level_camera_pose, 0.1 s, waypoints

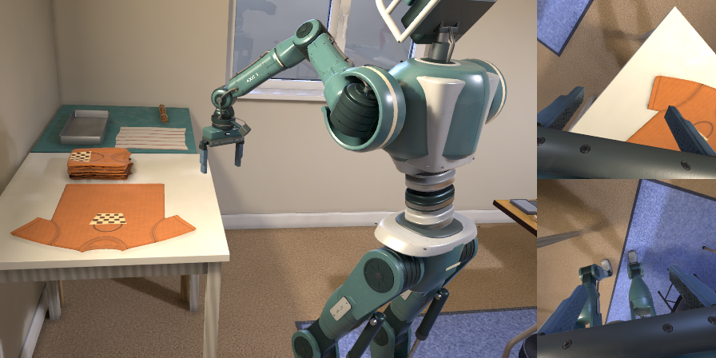R 326 474 1469, 0 100 0, 78 0 62, 110. L -97 552 1387, 0 100 0, -78 0 -62, 110. Base. Camera 1526, 3 39 92, 100 -8 0
R582619617500600500578500562110 L476638597500600500422500438110 B500500500

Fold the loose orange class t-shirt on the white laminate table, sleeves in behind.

B515483524
